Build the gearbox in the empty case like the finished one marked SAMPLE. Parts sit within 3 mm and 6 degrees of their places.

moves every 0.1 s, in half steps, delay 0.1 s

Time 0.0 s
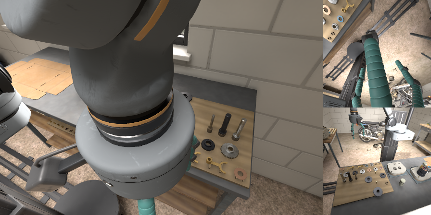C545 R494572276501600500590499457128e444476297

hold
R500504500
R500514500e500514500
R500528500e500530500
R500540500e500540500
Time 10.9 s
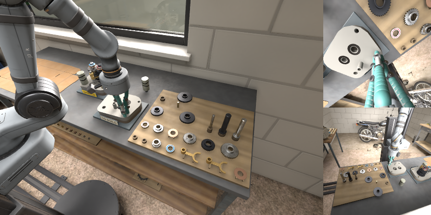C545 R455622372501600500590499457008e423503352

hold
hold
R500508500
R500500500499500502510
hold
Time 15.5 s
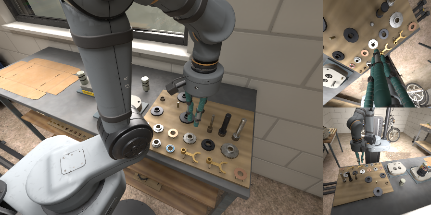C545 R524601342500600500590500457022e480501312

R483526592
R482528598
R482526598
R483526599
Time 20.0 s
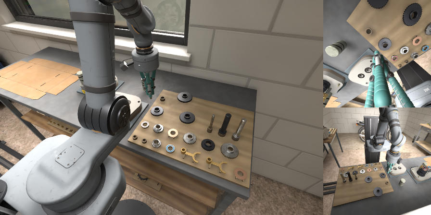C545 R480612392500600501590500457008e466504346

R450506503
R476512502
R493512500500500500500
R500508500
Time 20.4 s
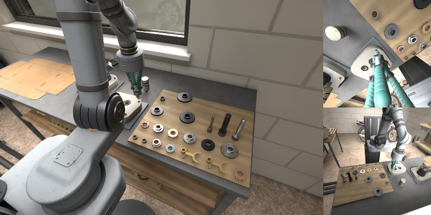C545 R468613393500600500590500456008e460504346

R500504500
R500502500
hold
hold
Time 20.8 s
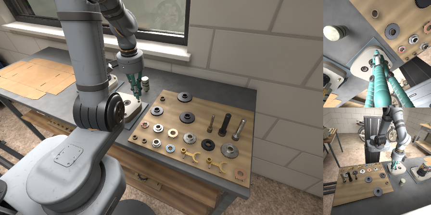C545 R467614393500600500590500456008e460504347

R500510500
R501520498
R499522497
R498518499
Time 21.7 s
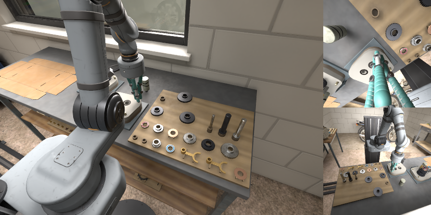C545 R467618392500600500590500456008e460505350

R500520500
R500518500
hold
hold
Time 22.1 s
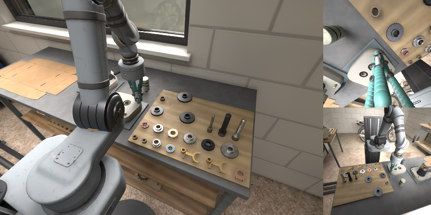C545 R467621392500600500590500457008e461506352

R499506502
R499502502497500501510
R499500502
hold
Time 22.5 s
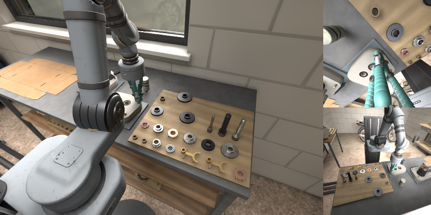C545 R467622392500600500590500457010e461506352

hold
hold
hold
R502474501
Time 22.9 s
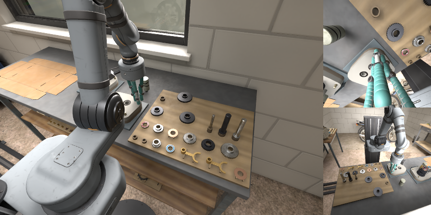C545 R467621393500600499590500457018e461506353

R502450508500500500540
R506444529500500500540
R512454555500500500540
R516466584500500500536
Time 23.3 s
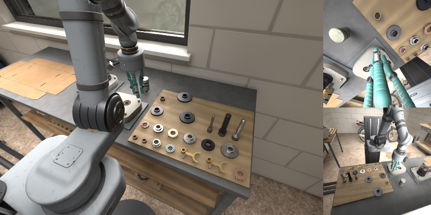C545 R468612397500600500590500457030e460504349

R519474602
R520480604
R520482600
R516492579
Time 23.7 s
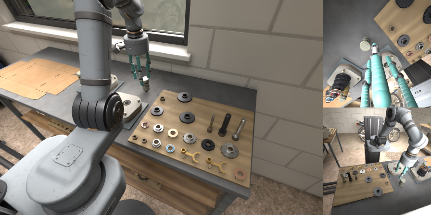C545 R472606417500600499590500457062e462510362

R511502553
R505510526
R501510510
R501508503
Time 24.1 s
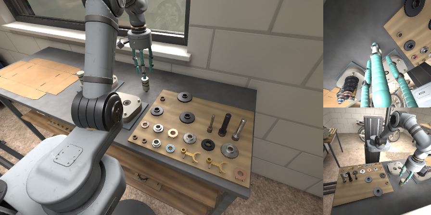C545 R474606427500600499590500457062e464517372

R499506502
hold
R500500500
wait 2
R498516499500500500488
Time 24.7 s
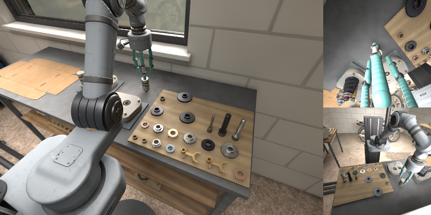C545 R474607427500600500590500457062e464517372

R498534496
R498542496
R498540499
R498536499
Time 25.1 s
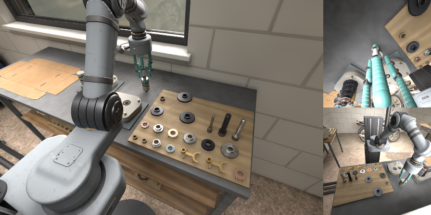C545 R473613427500600500590500457049e464518373

R500530500
R500522500
R500514500
hold
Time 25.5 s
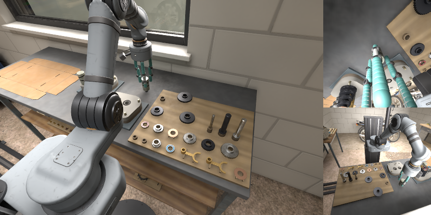C545 R473620427500600500590500457050e464520375

hold
hold
R500500500500500500478
hold
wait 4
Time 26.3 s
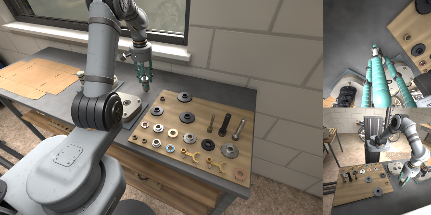C545 R473621427500600500590500457050e464520375

hold
hold
hold
hold
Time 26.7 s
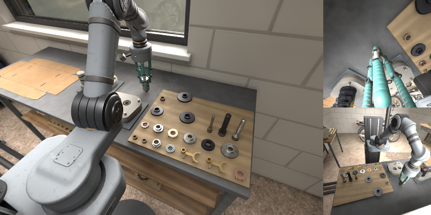C545 R473621427500600500590500457037e464520375

hold
hold
hold
hold
R500474500
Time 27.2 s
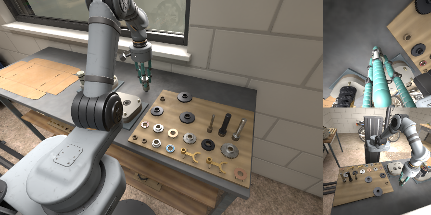C545 R473621427500600500590500457036e464520375

R498448496
R480434483500508500500
R460438465500516500500
R438450447498524499500
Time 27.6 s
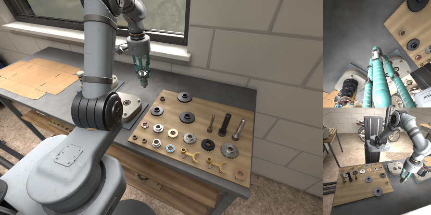C545 R471610424500600500588500453036e463517371

R425460435498530499500
R419468429498532499500
R420470427498532499500
R420470427497532501500
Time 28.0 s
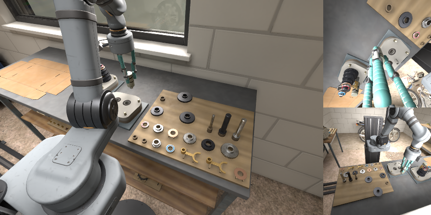C545 R455602410500600501576500435036e453507357

R417472428499532502500
R415478427499534502500
R418486426498532499500
R430502438498528499500
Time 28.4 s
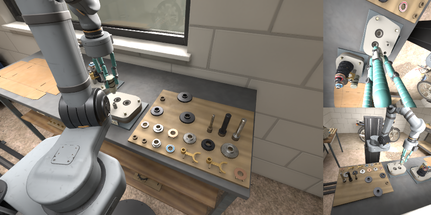C545 R437597394500600501558501418036e444502341

R445516451497524501500
R466530471
R485536486499504502500
R496530495
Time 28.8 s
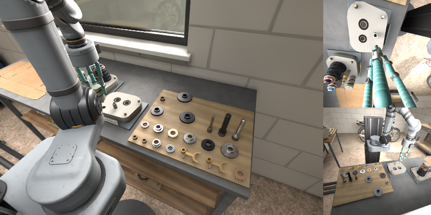C545 R427602385500600500546500411036e439501334

R501516498
R500506500
R500502500
hold
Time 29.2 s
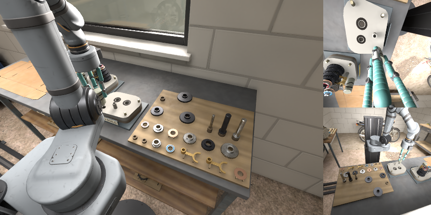C545 R427606385500600500546500411036e438501336

R500500500
hold
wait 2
R499508497
R499516497
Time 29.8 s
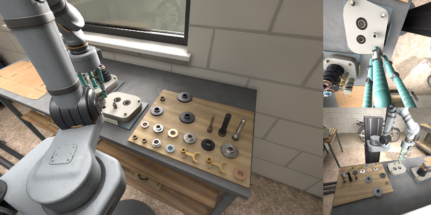C545 R427606385500600500546500411036e438501336

R498520499
R498520499
R500520500
R500516500
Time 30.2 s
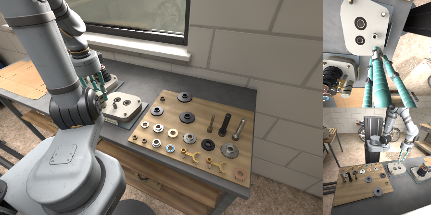C545 R427611385500600500546500411036e437501339

R501508498
hold
hold
hold
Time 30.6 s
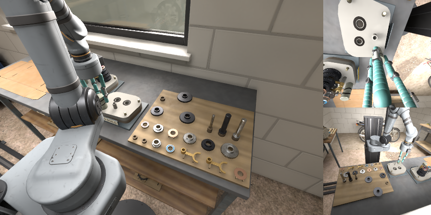C545 R427613385500600500546500411036e437502340

R500500500500500500510
hold
hold
hold
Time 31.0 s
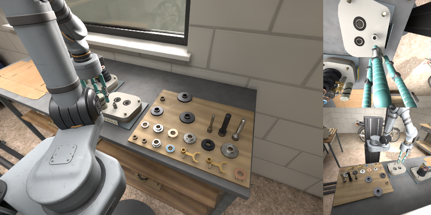C545 R427613385500600500546500411046e437502341

hold
hold
R499476502
R502448501
R508432498
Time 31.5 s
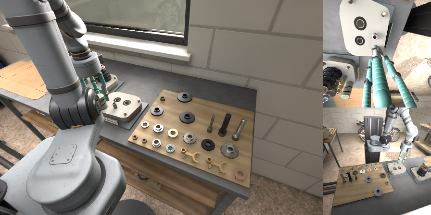C545 R427609385500600500546500411046e437501339

R520432493
R550452485
R578476478
R597492473
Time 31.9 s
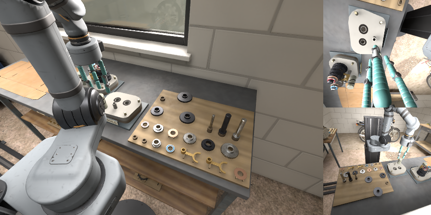C545 R434597383500600501546501411046e441501330

R603496470
R604498468
R604498468
R603498470
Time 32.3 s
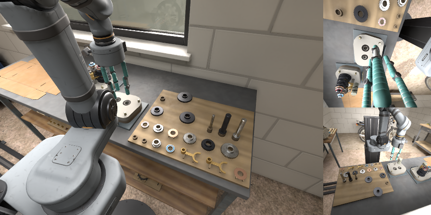C545 R456596376499600501546501411046e450501323

R603496470
R603496470
R604498468
R603498470
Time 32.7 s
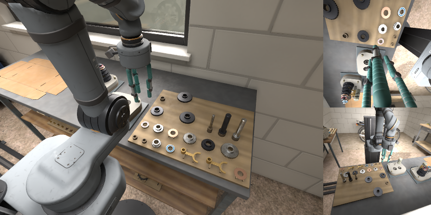C545 R479596370499600500546500411046e458501319

R605496471
R603496470
R602498469
R603498470
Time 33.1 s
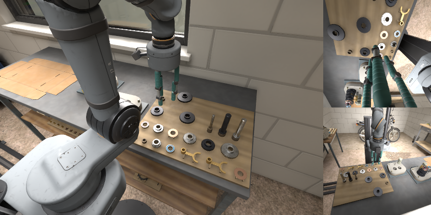C545 R502595364500600500546500411046e468501320

R602498472
R605498471
R603498470
R603496470
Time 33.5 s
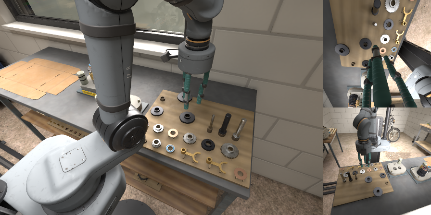C545 R525595357500600500546500411046e481502322

R603496470
R602498472
R594500474
R569506480500500500500
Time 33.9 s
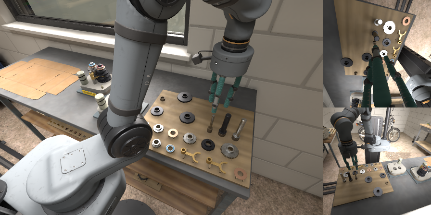C545 R547594351500600500546500411046e497505322

R545512487
R522512494
R507510500
R500508500
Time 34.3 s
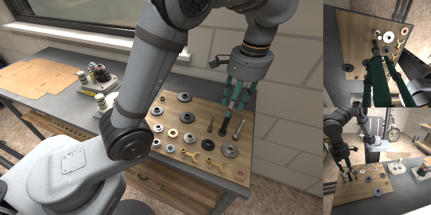C545 R556596349499600500546500411046e506509323

hold
R500502500
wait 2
R499500502
hold
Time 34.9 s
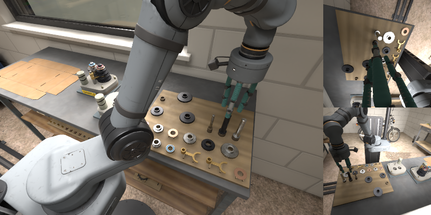C545 R556597349500600500546500411046e506509323

hold
R503516499500500500485
R503534499
R502542501
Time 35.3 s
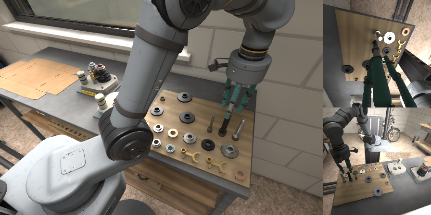C545 R556598349500600500546500411045e506509323

R500540500
R498536499501500498500
R500530500
R500520500
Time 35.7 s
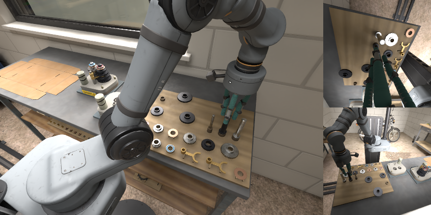C545 R556608349500600500546500411031e508511324

R500512500
R500506500
hold
hold
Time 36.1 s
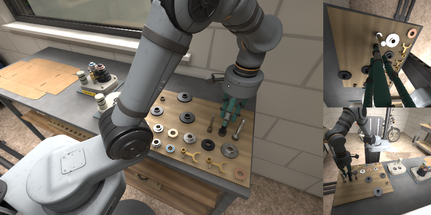C545 R556610349500600500546500411031e509511325

R500500500500500500478
hold
hold
hold
hold
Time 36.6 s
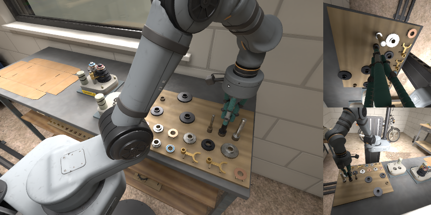C545 R556610349500600500546500411020e509511325

hold
hold
hold
hold
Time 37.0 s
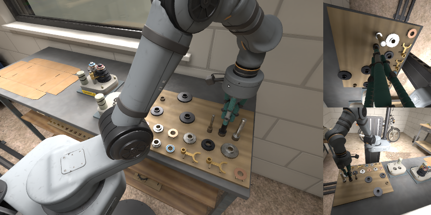C545 R556610349500600500546500411019e509511325

hold
R500472500
R500442500
R500412500
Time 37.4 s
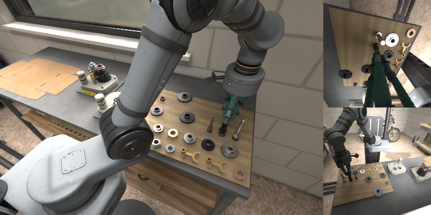C545 R556609349500600500546500411019e508511324

R500398500
R494402503
R481418509
R453448521
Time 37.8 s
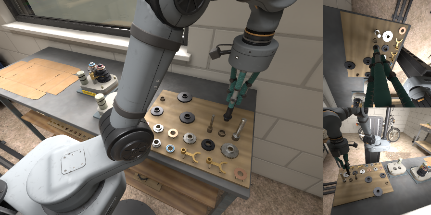C545 R555586349500600500546500411019e504508322

R425476533
R407496540
R399502542
R396506543e438486499
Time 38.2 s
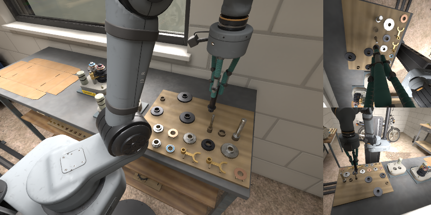C545 R538582356501600500546500411019e492504322

R399510542
R400512541
R399512542
R396512543
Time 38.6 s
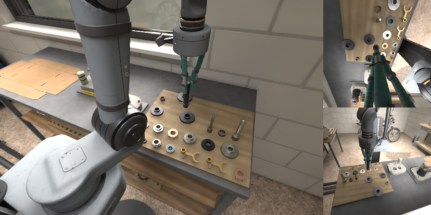C545 R516585365501600500546500411019e479501322

R397512541
R399512542
R399512542
R399514542
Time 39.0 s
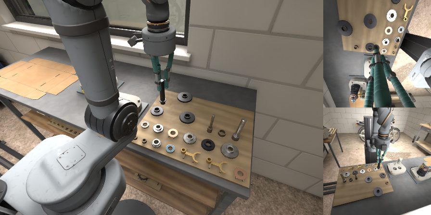C545 R494588374501600500546500411019e468501324

R399514542500500500500
R399512542
R399512542
R402512540
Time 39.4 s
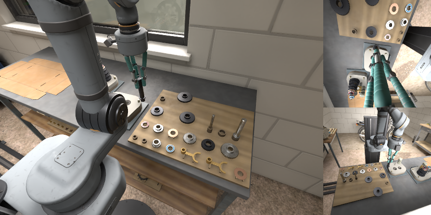C545 R471591384501600500546499411019e459501328

R410514538
R434520529
R460524516
R484520507
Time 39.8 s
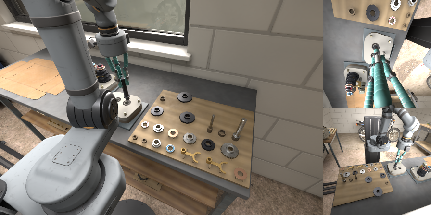C545 R454596391501600500546499411019e452501335

R497512501
R501508498
hold
R500500500
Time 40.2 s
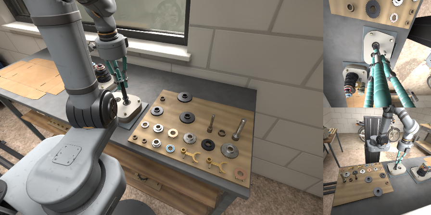C545 R453599391500600500546500411019e451501337

hold
hold
R500508500
R500518500
R501522498
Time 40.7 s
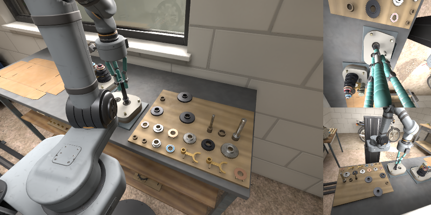C545 R453600391500600500546500411019e451501338

R500520500
R500518500
R500516500
hold
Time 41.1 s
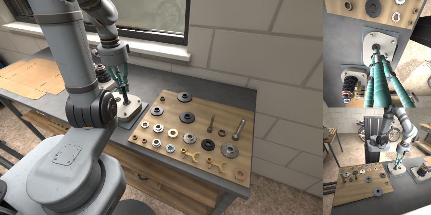C545 R453605391500600500546500411019e451502340

hold
R498502499500500500510
R498502499500500500509
hold
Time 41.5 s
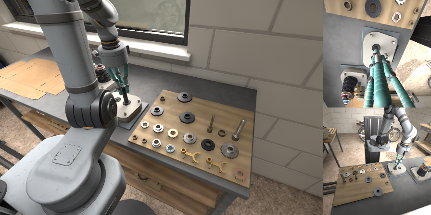C545 R453606391500600500546500411021e451502341

R500500500
hold
hold
R500474500
R503448499500500500520
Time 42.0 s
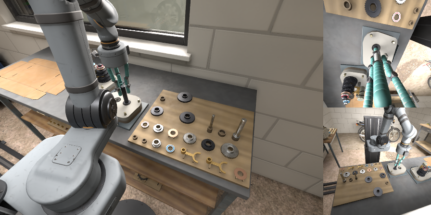C545 R453605391500600500546500411028e451502341

R509434496
R522436490
R551456481
R577482468
